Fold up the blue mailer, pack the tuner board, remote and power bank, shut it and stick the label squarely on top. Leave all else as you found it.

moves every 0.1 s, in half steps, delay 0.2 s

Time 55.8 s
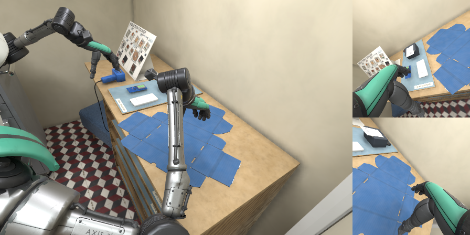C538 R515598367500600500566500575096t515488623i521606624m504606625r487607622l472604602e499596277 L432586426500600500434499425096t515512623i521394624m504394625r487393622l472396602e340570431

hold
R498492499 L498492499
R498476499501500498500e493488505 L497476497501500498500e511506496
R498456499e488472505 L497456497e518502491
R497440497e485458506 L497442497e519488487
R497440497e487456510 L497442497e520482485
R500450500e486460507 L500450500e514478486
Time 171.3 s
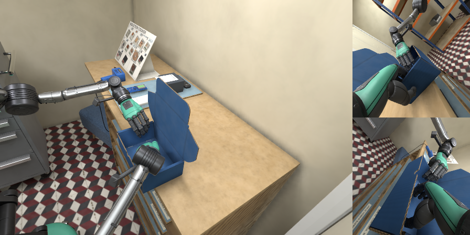C538 R487638352530593520451497587067t510507624i519588625m504589625r487590622l473590609e452601248 L470633387543588479463538585014t517460620i520431626m504432626r487433623l472433609e367600388

L507522504508494506500
L510520500517490514500i500524492
L510520500523488516500
L510522500522488518500
L509524502514490511500
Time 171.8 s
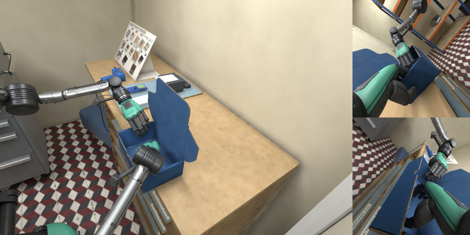C538 R487638352530593520451497587067t510507624i519588625m504589625r487590622l473590609e452601248 L470633387541590485460532586014t517460620i521431626m504432625r487433623l473434609e367600389

hold
hold
L506526508491500498500
L505528509482504493500
L505528512476506488500
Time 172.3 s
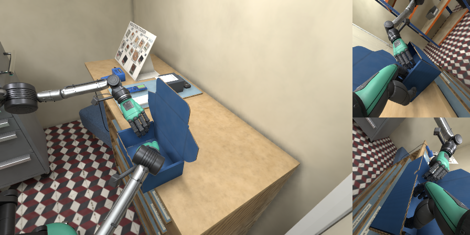C538 R487638352530593520451497587067t510507624i519588625m504589625r487590622l473590609e452601248 L470633387539592489458528586014t517461621i521432625m504433625r488434622l473436609e367600389

L504526511476504488500
L506526508485502493500
L508524506494498501500
L507522504506494508500
L509520502517490514500
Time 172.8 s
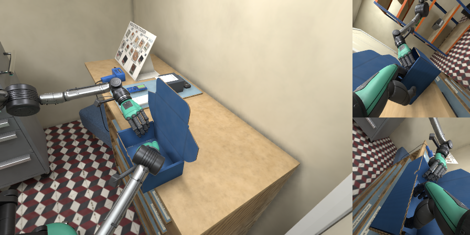C538 R487638352530593520451497587067t510507624i519588625m504589625r487590622l473590609e452601248 L470633388545586475465543583013t517460619i521431626m504432626r487433623l472433610e369600387

L508522499523488516500
L510522500521488515500
L509524502514490511500
hold
hold
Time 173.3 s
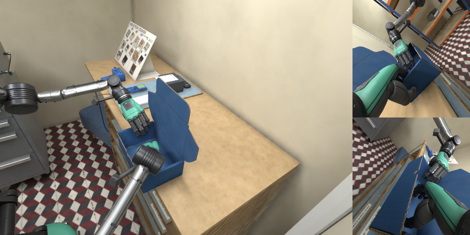C538 R487638352530593520451497587067t510507624i519588625m504589625r487590622l473590609e452601248 L470633387538592491457526586014t517461621i521432625m504433625r488434622l473436609e367600389

hold
L506526508491500498500
L505528509481504492500
L504528511476506488500
L504526511478506489500
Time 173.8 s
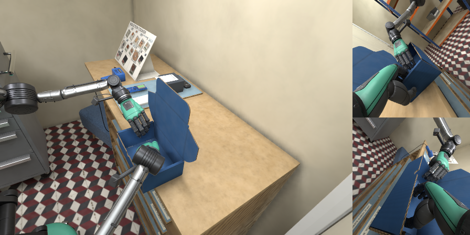C538 R487638352530593520451497587067t510507624i519588625m504589625r487590622l473590609e452601248 L470633387540590485459532586014t517461621i521432625m504433625r488434622l472435609e367600388

L506526508485502493500
L508524506496498499500
L507522504506494508500
L509520502517490514500
L508522499523488516500
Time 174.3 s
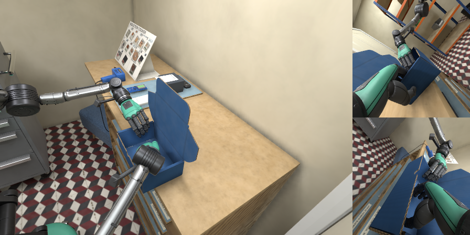C538 R487638352530593520451497587067t510507624i519588625m504589625r487590622l473590609e452601248 L470633388544587477464540584014t517460620i521431626m504432625r487433623l472433610e369600388

L508522499521488515500
L509524502514490511500
hold
hold
L505526509491500498500
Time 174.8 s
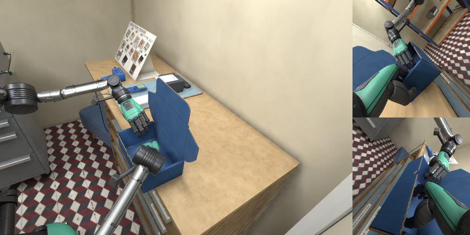C538 R487638352530593520451497587067t510507624i519589625m504589625r487590622l473590609e452601248 L470633387538592492457525586014t517462621i521432625m504433625r488435622l472436609e366600389

L504526511481504492500
L504528511476506488500
L504526511476506488500
hold
hold
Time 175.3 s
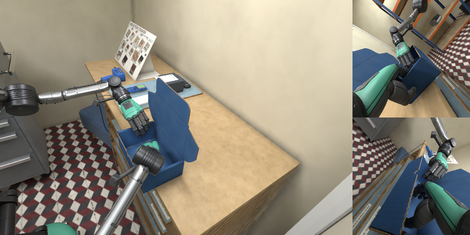C538 R487638352530593520451497587067t510507624i519589625m504589625r487590622l473590609e452601248 L470633387543588479463539584014t517461620i521431625m504432625r488434623l472434610e368600388

L507522504506494508500
L509522502515490513500
L508520499523488516500e485498511
L508522499523488516500
L509524502514492511500
